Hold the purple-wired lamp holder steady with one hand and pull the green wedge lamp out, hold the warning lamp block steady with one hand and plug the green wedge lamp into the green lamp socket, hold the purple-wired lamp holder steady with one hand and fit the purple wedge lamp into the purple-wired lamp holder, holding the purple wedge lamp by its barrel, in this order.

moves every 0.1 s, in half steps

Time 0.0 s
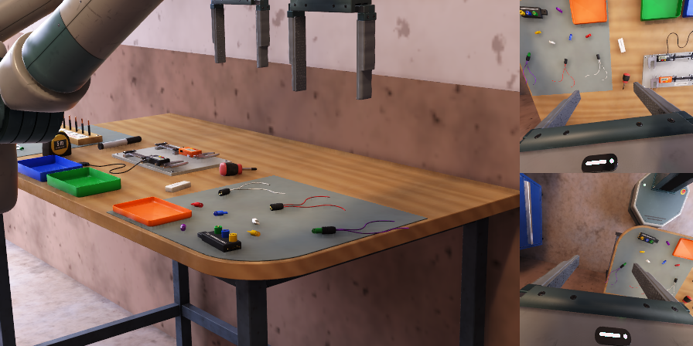C514 R529552590500600500432500573128e480487520 L489554720500600500432500573128e405501716

R496498500500500500460 L496498500500500500460
R498508508500504500460 L490506488498496500460
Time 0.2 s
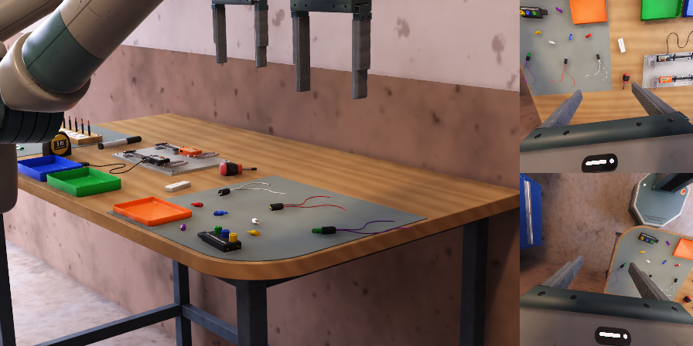C514 R529552590500600500432500573110e480487520 L489554720500600500432500573119e405501716

R498526520500510500460 L484518470496490502460
R501554540500520500460 L475538440490482504460
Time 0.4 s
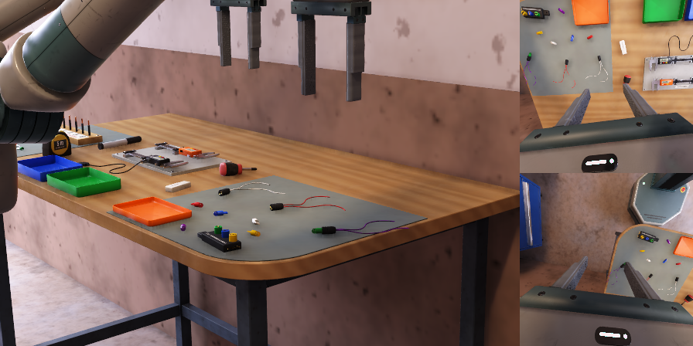C514 R529553591500600500433500575088e480487521 L489555718500600499431500572079e404501717

R503580560500528500460 L465556412486470506460
R505600574500536500460 L457572391482462506474
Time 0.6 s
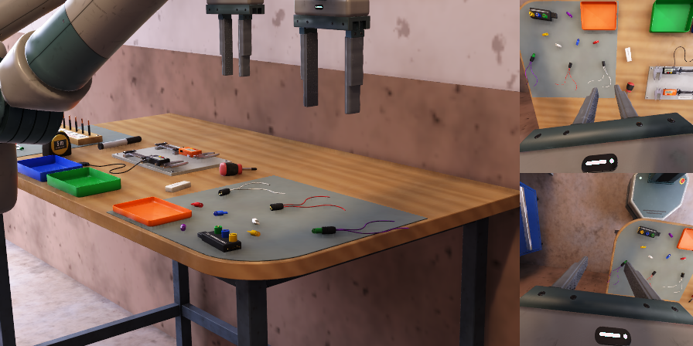C514 R529558595500600500439500579088e482486524 L487559713498600496426501567039e402501719

R505610582500540498500 L452578379480458508500e480510532
R505612584502542498461 L450580375478458508500e484512528
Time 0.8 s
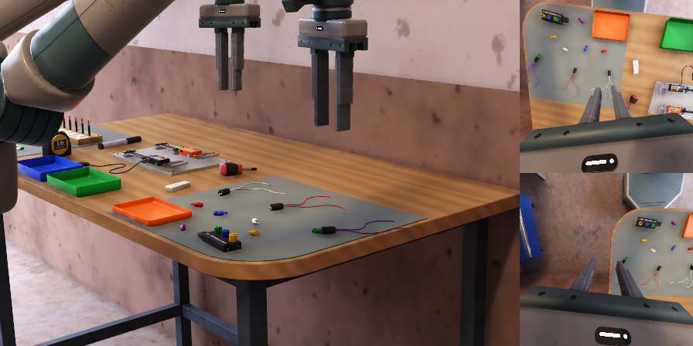C514 R530569603500600499450501586048e485486530 L483567701497599490417503556024e400502722

R505614584502542498500 L450580373476456508500e488512524
R505614582502544498500 L450580371476456508500
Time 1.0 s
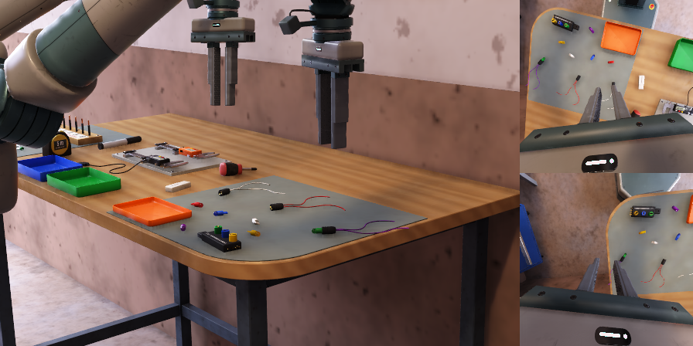C514 R530578610500600499460501592034e489486538 L479574691497599484411505546024e399502724

R505614584502544498500e559534593 L450580373476456510500
R505616584502544498500e565558583 L450580373478456510500
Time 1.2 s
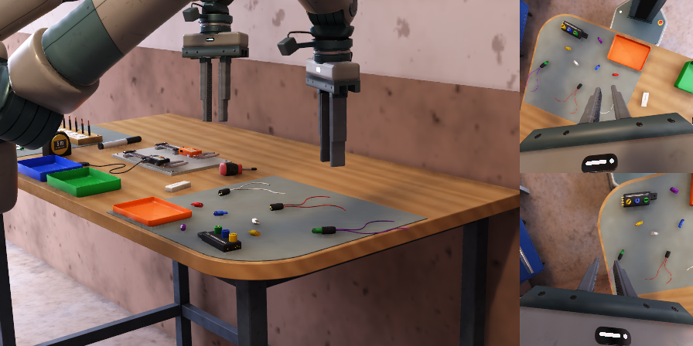C514 R531588616500600499471501596034e492487546 L475580681497597478406505535024e398503725

R505618582502542500500e567568581 L452580375478456510500
R505618572502536500500e557564581 L452580373478456508500
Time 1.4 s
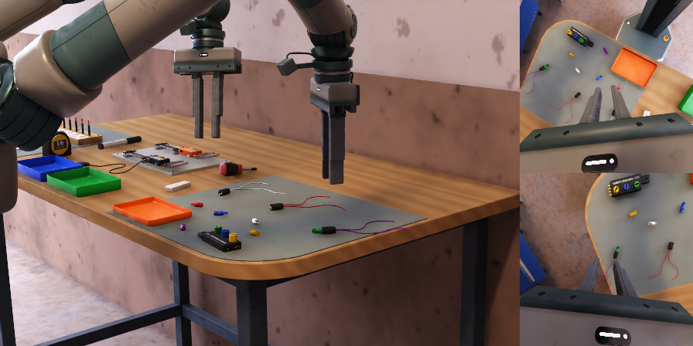C514 R532597623500600499483501598034e498492552 L472587672497596472403504523024e398504726

R503618560502526500500 L452580373476456508500
R501602542502516498500 L452582375478458508500
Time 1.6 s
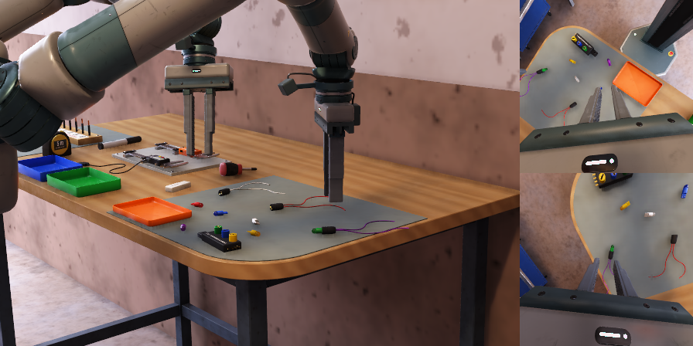C514 R532604626499600499489501599034e501496558 L469592664499595468401503514024e398505726

R500580524 L454582377478460508500
R498550510 L460586383482470506500e534524476
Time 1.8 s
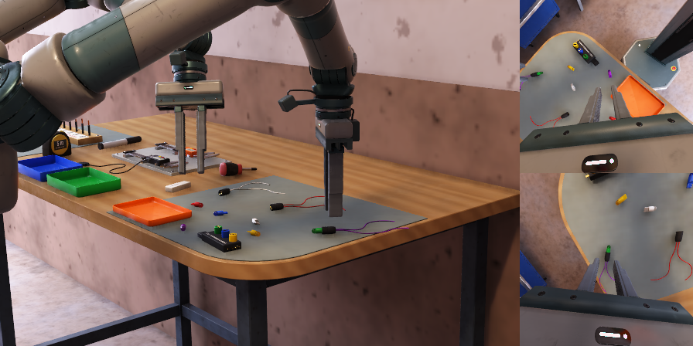C514 R532613629500600499492501600034e504499563 L465600652501592461400501500024e400507726

R498526502 L465590394488480504500e544526465
L475582416
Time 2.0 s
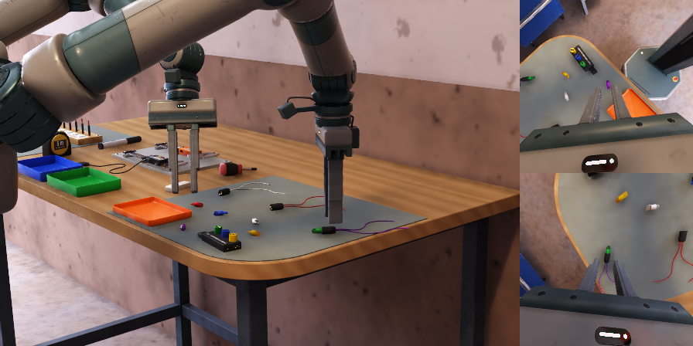C514 R532615629500600499492501600034e504501564 L463607644502591459400500495024e403508723

L485568442
L492546468
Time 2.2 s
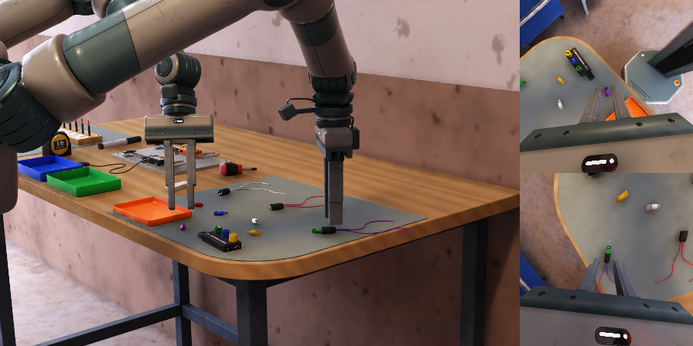C514 R532616629500600499492501600034e505501564 L462613639502591458400500494024e406510720

hold
hold
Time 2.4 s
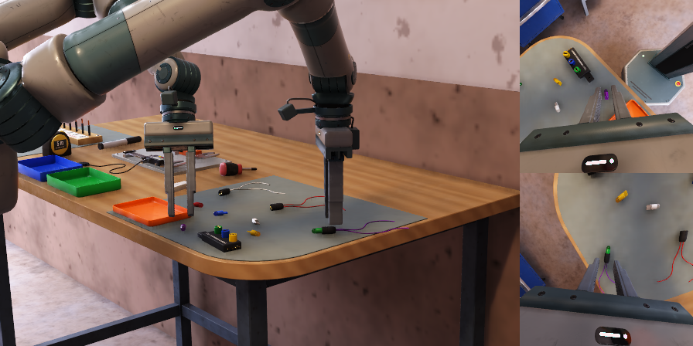C514 R532616629500600499492501600034e505501564 L462615638502591458400500494024e408511719

hold
hold
hold
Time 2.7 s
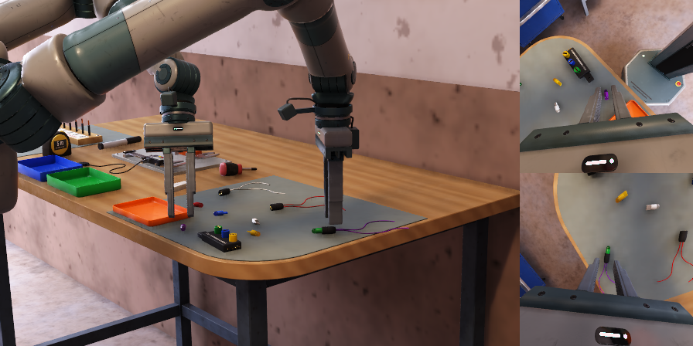C514 R532615629500600500492500600034e505501564 L462615638502591458400500494024e408511719

hold
R496496500 L496498500
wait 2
R496496498 L496496500
hold
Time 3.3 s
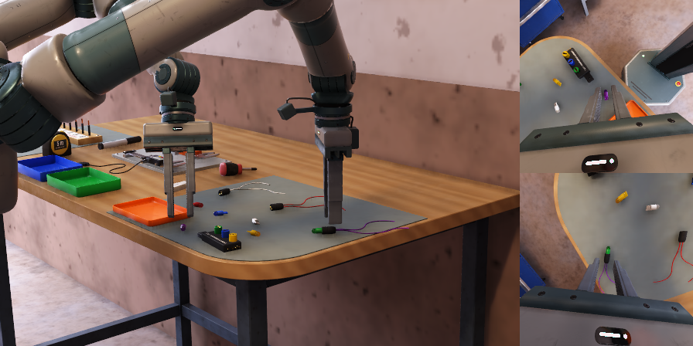C514 R532615629500600500492500600034e504501564 L462615638502591458400500494024e408511719

hold
hold
R498498500500500500487 L498500500500500500490
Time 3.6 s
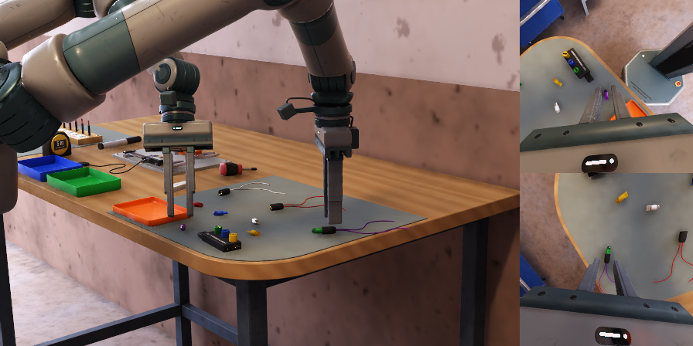C514 R532615629500600500492500600034e504501563 L462615638502591458400500494024e408511719

R498504502 L498506500
R498512502 L500514500
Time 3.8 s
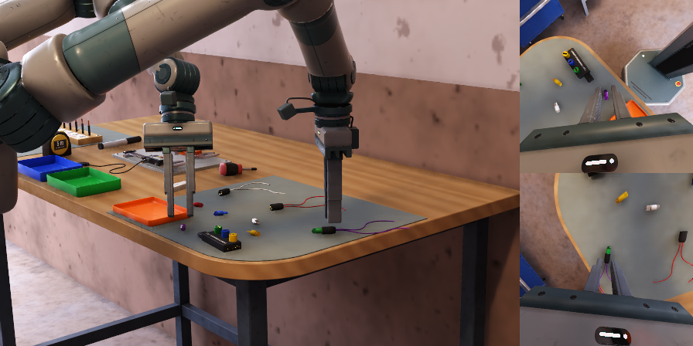C514 R532615629500600500492500600021e504501563 L462615638502591458400500494024e408511719

R498522502 L500522500
R500528500 L502528500
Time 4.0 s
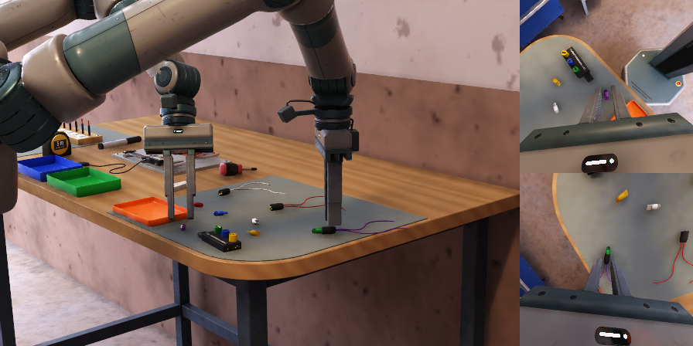C514 R532617629500600500492500600021e505501564 L462616638502591458400500494022e409513719

R500528500 L502526500
R498522500502500498500 L502520500500500498500
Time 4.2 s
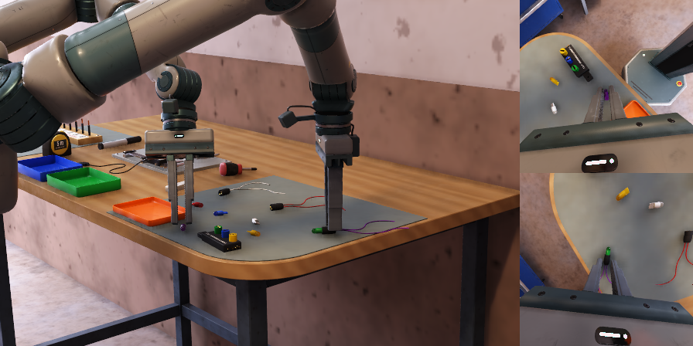C514 R532620629500600499492501600021e506503565 L462619638502591458400500494014e409514719

hold
L498504500
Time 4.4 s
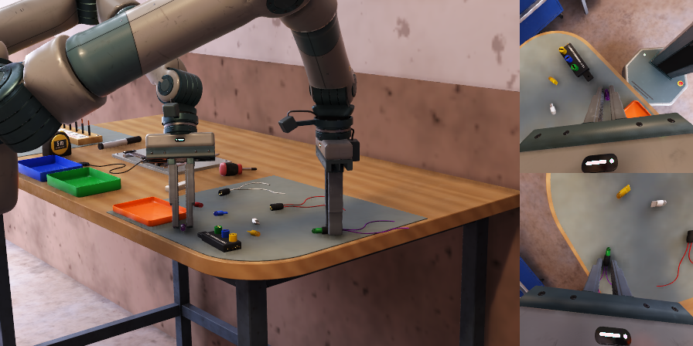C514 R532621629500600500492500600021e506503565 L463620638502591458400500494014e410515719

hold
hold
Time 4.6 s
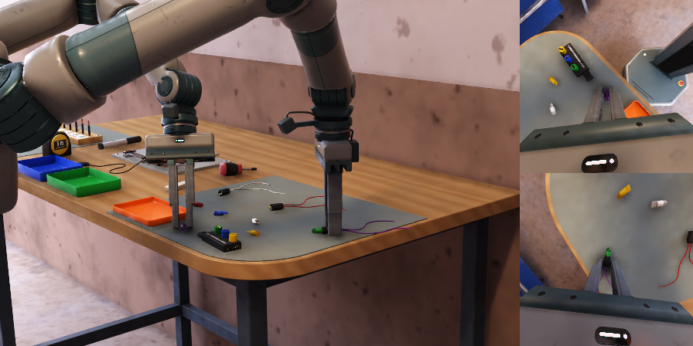C514 R532621629500600500492500600021e506503565 L462620638503591458400500494014e410515719

hold
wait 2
R498498500500500500479 L498498500500500500486
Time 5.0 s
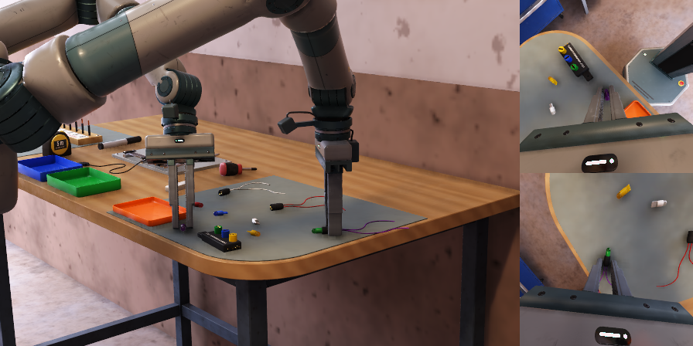C514 R532621629500600500492500600021e506503565 L462621638503591458400500494014e410515719

hold
hold
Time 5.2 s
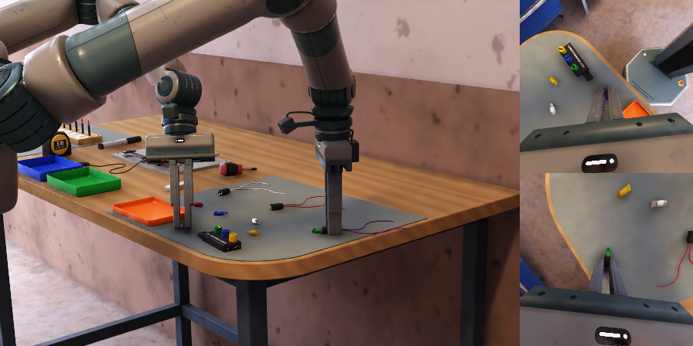C514 R532621629500600500492500600013e506503565 L462620638503591458400500494009e410515719

hold
R498496500 L496496500500504500500
R496496500500502500500 L496492500500510500500
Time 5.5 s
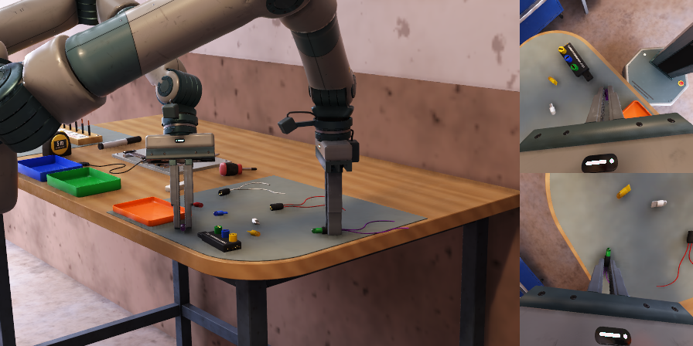C514 R532621629500600500492500600012e506503565 L462621638502591458400500494009e410515719

R496494502500504500500 L496490500500524500500
R492494504500506500500 L494490500500542500500
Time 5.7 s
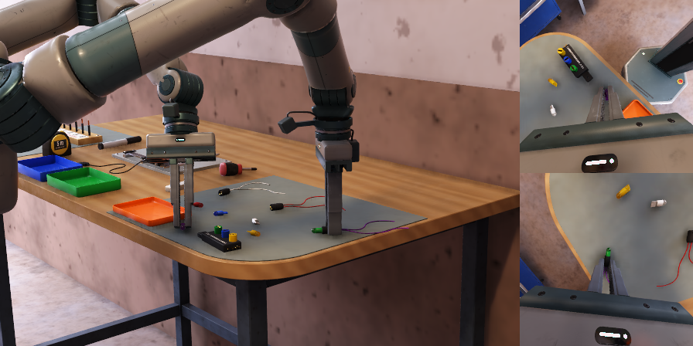C514 R532621629500600500493500600012e506503565 L462620638501591458400500499009e410516719

R492494506500508500500 L492492500500558500500
R490494506500510500500e504504506 L492494502500568500500e526558490
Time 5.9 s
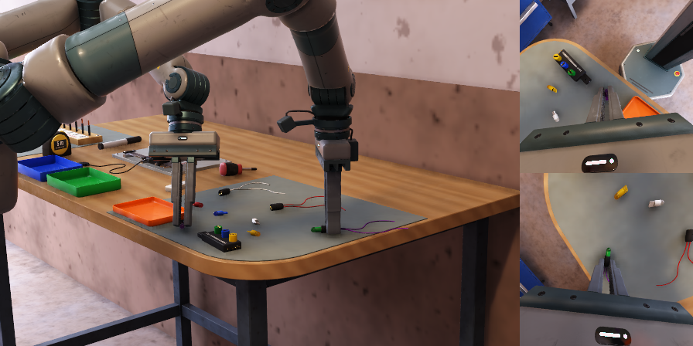C514 R532621630500600500495500600012e506503565 L462619638495591458401500513009e411520720

R492496506500512500500e506510502 L492494502500574500500
R490496504500512500500e508516496 L492494502500576500500
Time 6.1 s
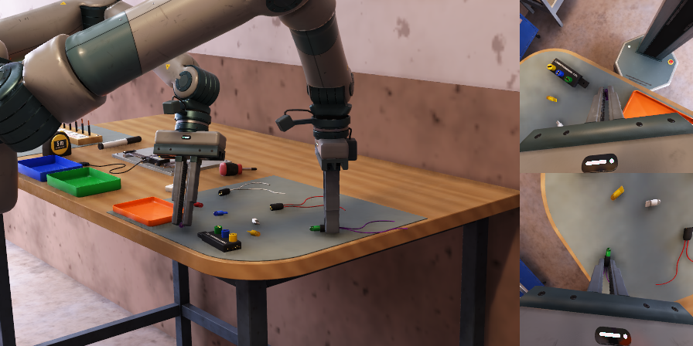C514 R531621630500600500498500600012e506503565 L462619638487591460405500532009e413525719

R490498504500510500500e506514498 L490496502500578500500
R490498504500510500500e504510502 L490500502500578500500
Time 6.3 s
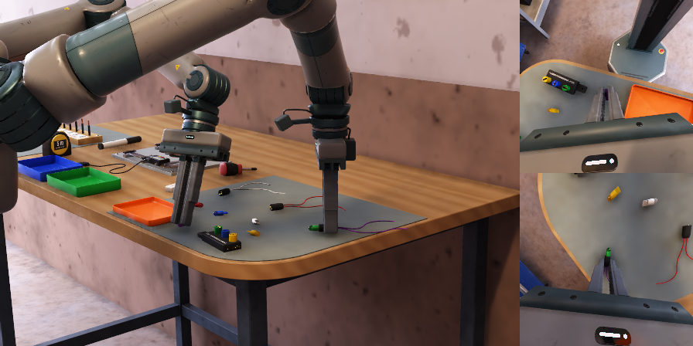C514 R531621630500600500501500600012e506504565 L461619638478591464414500551009e416528716

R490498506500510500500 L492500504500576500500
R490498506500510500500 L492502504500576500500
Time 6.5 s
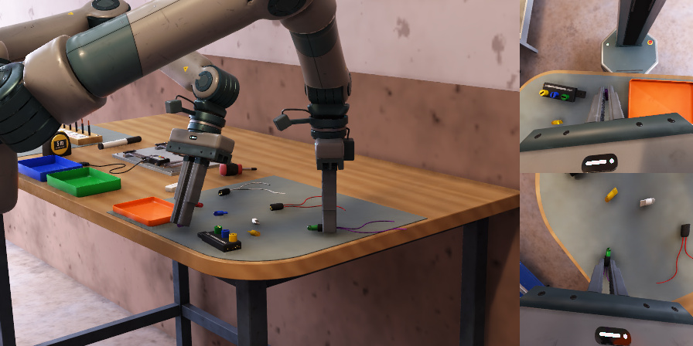C514 R530621631500600500503500600012e506504565 L461619639471591469427500568009e419531713

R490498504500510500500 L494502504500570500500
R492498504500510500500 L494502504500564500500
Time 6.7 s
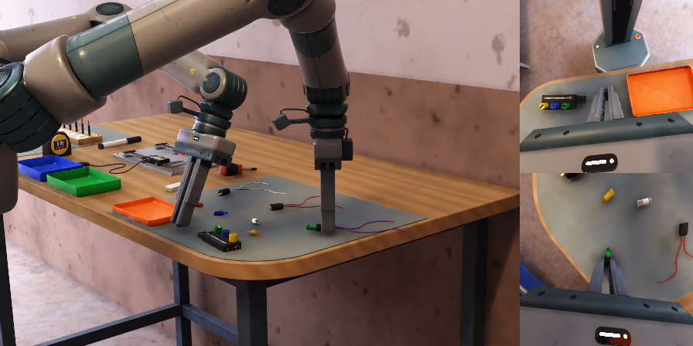C514 R530621631500600500506500600013e506504565 L460619639466590475442500581009e421533709

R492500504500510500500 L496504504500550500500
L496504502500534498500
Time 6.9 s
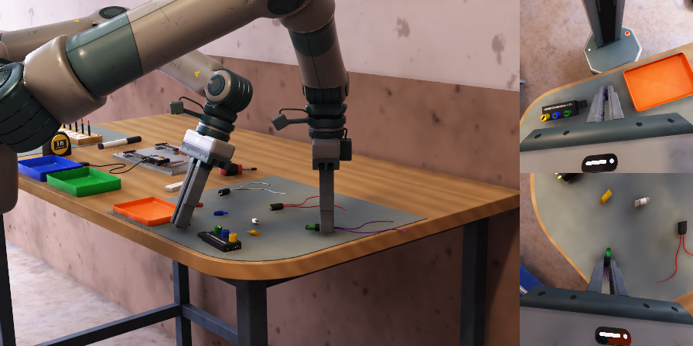C514 R529621632500600500509500600013e506503566 L460619639462590481456500590009e423535706

R494502502 L496506502502520498500
hold
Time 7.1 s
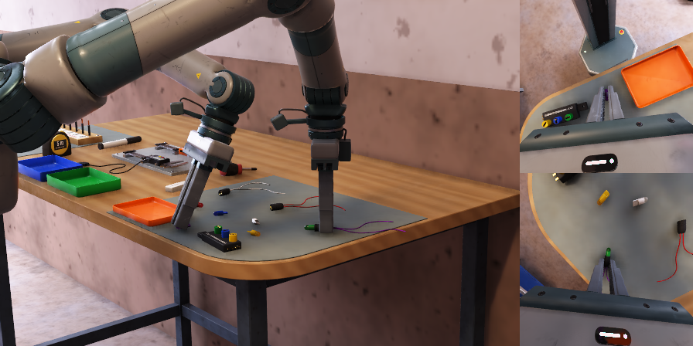C514 R529621632500600500511500599013e506503566 L460620639461591484462501593009e424535704

hold
hold
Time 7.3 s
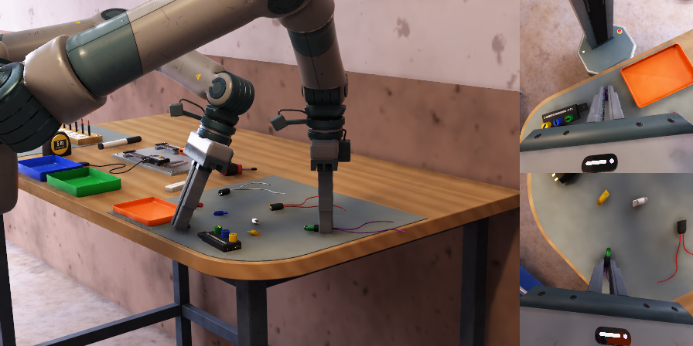C514 R529621632500600500511500599013e506503566 L460620639461591485464500593009e425536704

hold
L498498500500500500515
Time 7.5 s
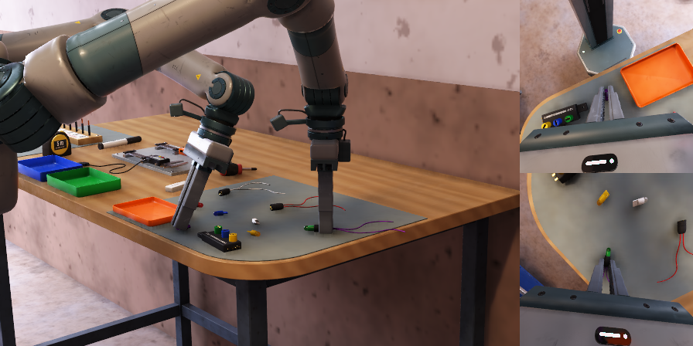C514 R529621632500600500511500599013e506503566 L460620639461591485464500593009e425536704

hold
hold
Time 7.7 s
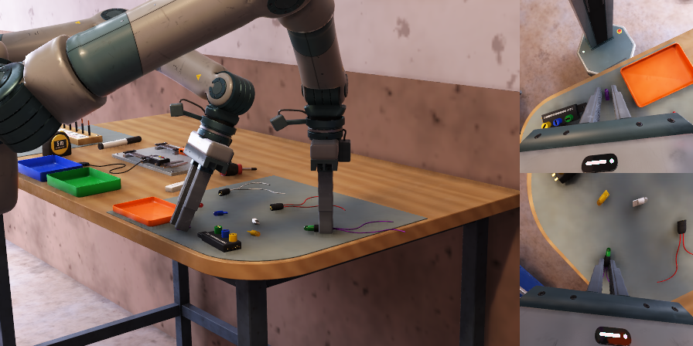C514 R529621632500600500511500599013e506503566 L460620639461591485464500593024e425536704

hold
L496492500500500498500e500492498
L496476500500502494500e496478502
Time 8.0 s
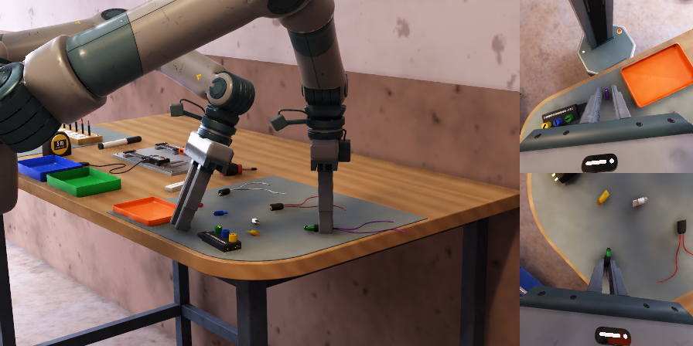C514 R529621632500600500511500599013e506503566 L460620639461591485464500593024e425535704

L510462498502506482500e490456504
L536450496505512462500e486438504
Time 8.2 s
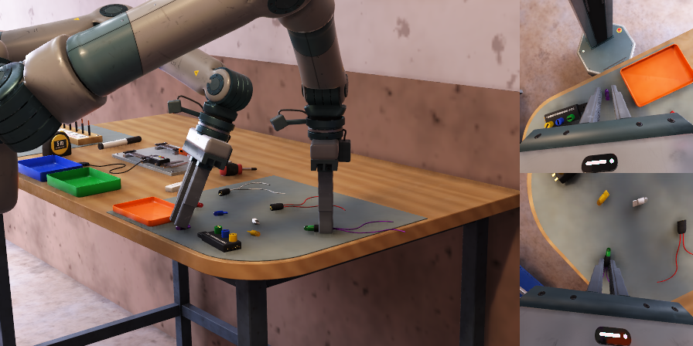C514 R529621632500600500511500599013e506503566 L460618639463592486465501594024e424532704

L564454493507516444500e482428502
L588464491509520432500e482428496
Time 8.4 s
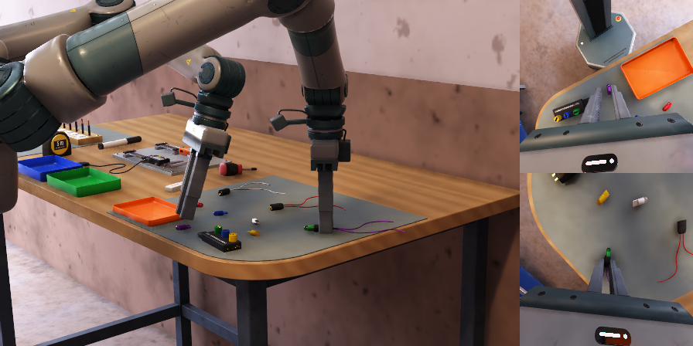C514 R529621632500600500511500599013e506503566 L465614639475596488469503595024e422527704

L600478487509524426500
L608488485509524422500
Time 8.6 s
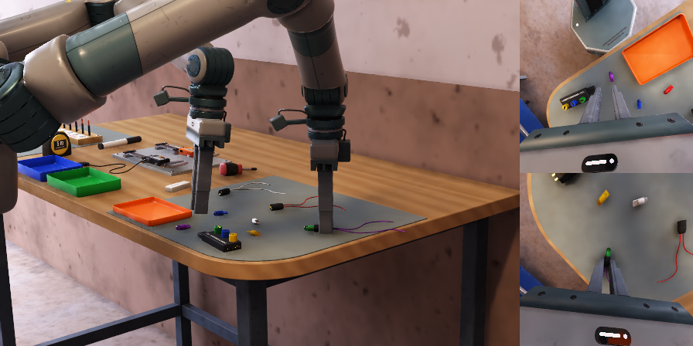C514 R529621632500600500511500599013e506503566 L472612638494599492475506597024e421521704

L610492485509524422500
L612494485509524420500
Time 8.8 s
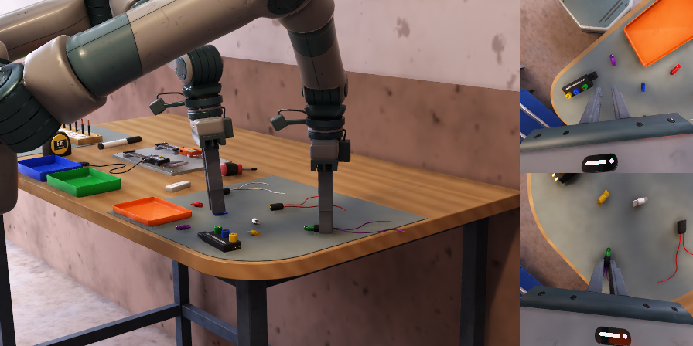C514 R529621632500600500511500599013e506504566 L481612637514599495483508598024e420517703

L610496485509526422500
L608496485509526422500
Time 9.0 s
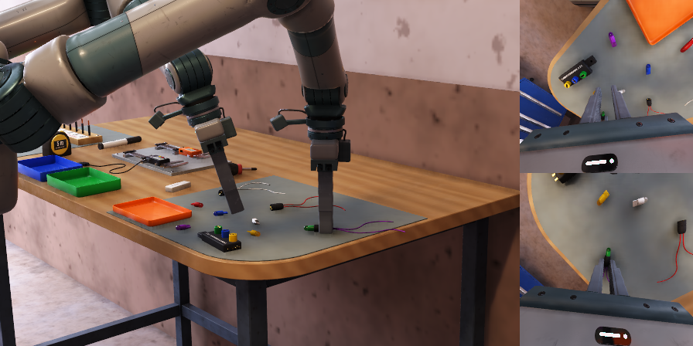C514 R529621632500600500511500599013e506504566 L490612637534594496491507599024e420515701

L606498485509526424500
L606500485509524424500
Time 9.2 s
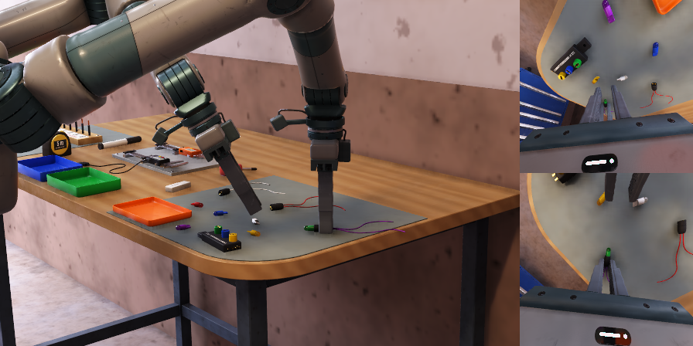C514 R529621632500600500511500599013e506504566 L497612636548588496497506600024e421515700

L604502483507522432500
L598508483505514452500
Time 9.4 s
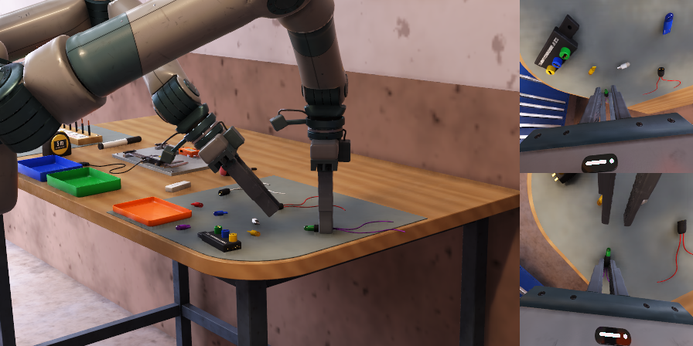C514 R529621632500600500511500599013e506504566 L508612635567574494507502600024e422520701

L586512487502508470500
L564514491e520558486
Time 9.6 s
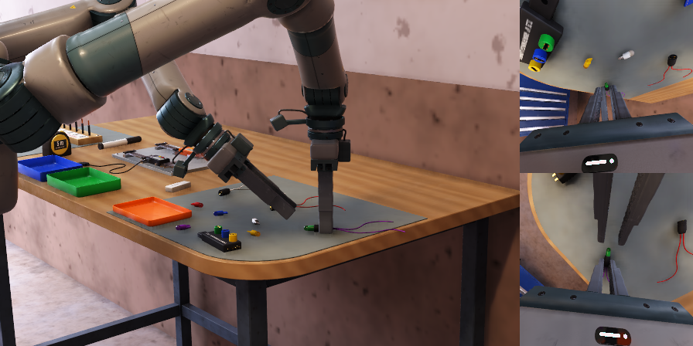C514 R529621632500600500511500599013e506503566 L515613633574567492510501600024e424526700

L540512497e514550494
L520506500
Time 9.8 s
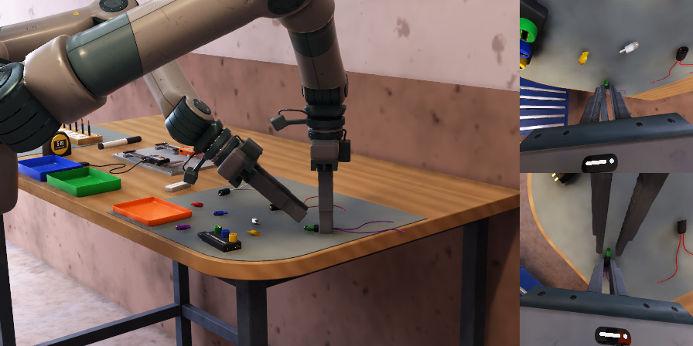C514 R529621632500600500511500599013e506503566 L520614633576565492510500599024e425529699

hold
hold
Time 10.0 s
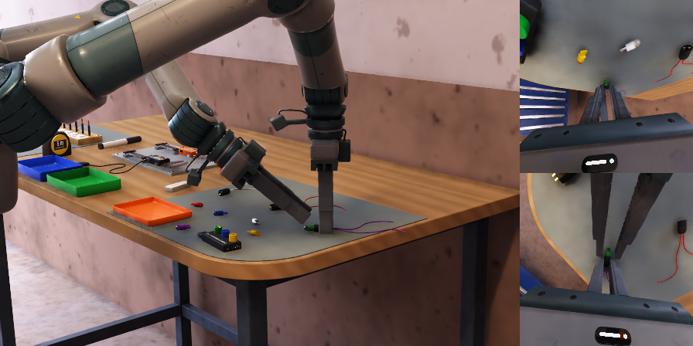C514 R529621632500600500511500599013e506503566 L521615633576565492510500599024e426531699

L498500500
hold
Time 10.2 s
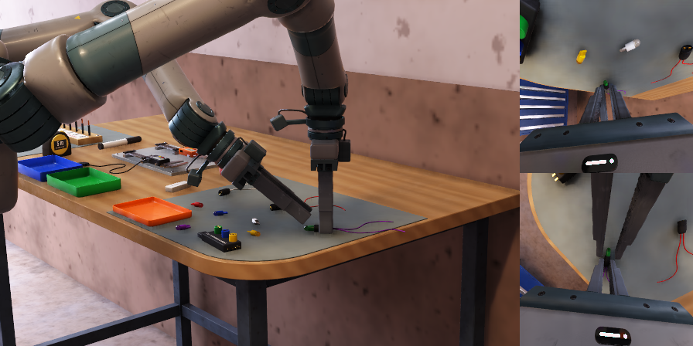C514 R529621632500600500511500599013e506503566 L521615633576565492510500599024e426531699

hold
L500502500500500500493
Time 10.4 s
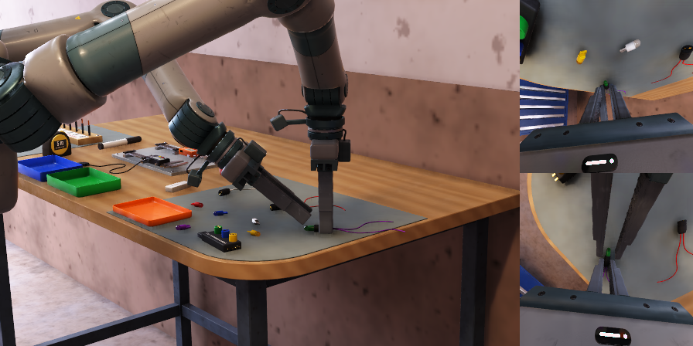C514 R529621632500600500511500599013e506503566 L521615633576565492510500599024e426532699

L504508500
L508516498
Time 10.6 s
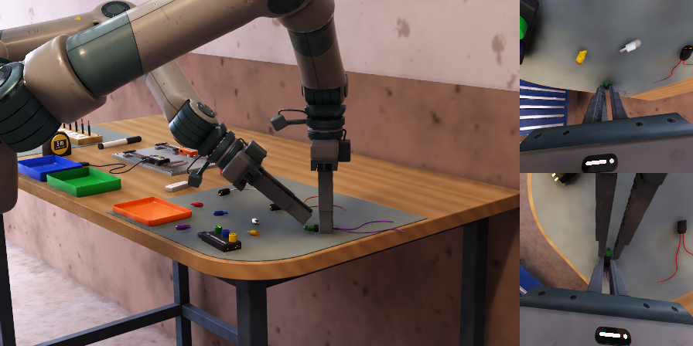C514 R529621632500600500511500599013e506503566 L521615633576565492510500599017e426532699

L510520498e506538500
L510518498e504546506
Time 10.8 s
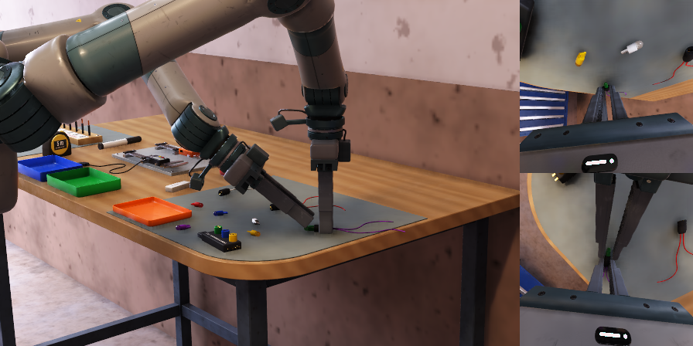C514 R529621632500600500511500599013e506503566 L522617633576565492510500599017e426534699

L506514500e502546510
L502508502500500498500
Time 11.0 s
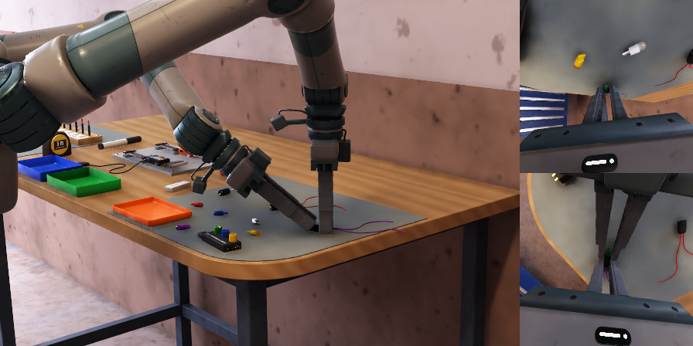C514 R529621632500600500511500599013e506503566 L523619632576565492510500599017e427538700

hold
hold
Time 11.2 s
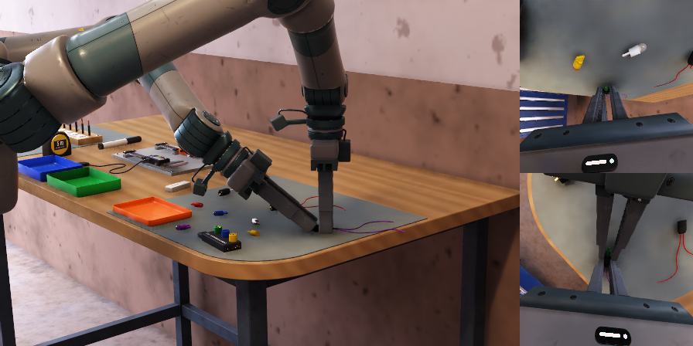C514 R529621632500600500511500599013e506503566 L523619633576564492510500599017e427539700

L498498500
hold
hold
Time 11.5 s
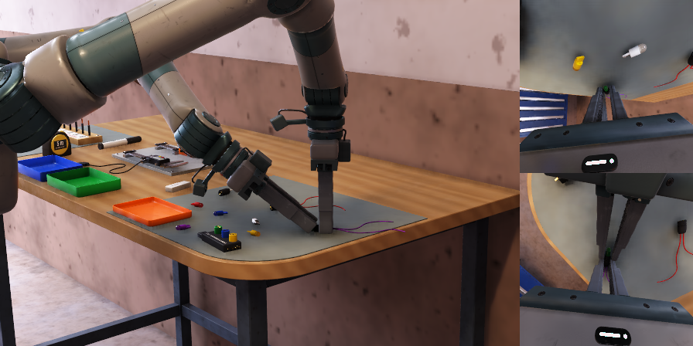C514 R529621632500600500511500599013e506503566 L523619633576564492510500599017e427540700

L498498500500500500483
hold
